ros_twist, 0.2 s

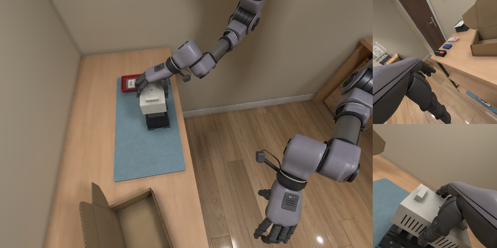R 479 -388 164, 26 -13 -96, 72 -63 28, 96, tips 18 -10 124, 26 105 123, 5 101 123, -16 101 121, -41 108 99. L 599 164 162, 10 -4 -99, -90 -43 -7, 96, tips 15 12 123, 26 -105 124, 5 -106 125, -16 -106 122, -40 -102 103. Base. Camera 782 39 749, -41 -33 -85, -63 77 0

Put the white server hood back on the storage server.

right_twist: {linear: {x: -0.002, y: 0.001, z: -0.099}, angular: {x: 0.01, y: 0.04, z: -0.02}}
right_gripper: {position: 0.083}
right_thumb: {thumb_x: 0.000, thumb_y: 0.000, thumb_z: 0.000}
right_index: {index_x: 0.000, index_y: 0.000, index_z: 0.000}
right_middle: {middle_x: 0.000, middle_y: 0.000, middle_z: 0.000}
right_ring: {ring_x: 0.000, ring_y: 0.000, ring_z: 0.000}
right_little: {little_x: 0.000, little_y: 0.000, little_z: 0.000}
left_twist: {linear: {x: 0.000, y: 0.000, z: 0.000}, angular: {x: 0.00, y: 0.00, z: 0.00}}
left_gripper: {position: 0.096}
left_thumb: {thumb_x: 0.000, thumb_y: 0.000, thumb_z: 0.000}
left_index: {index_x: 0.000, index_y: 0.000, index_z: 0.000}
left_middle: {middle_x: 0.000, middle_y: 0.000, middle_z: 0.000}
left_ring: {ring_x: 0.000, ring_y: 0.000, ring_z: 0.000}
left_little: {little_x: 0.000, little_y: 0.000, little_z: 0.000}
cmd_vel: {linear: {x: 0.000, y: 0.000}, angular: {z: 0.00}}
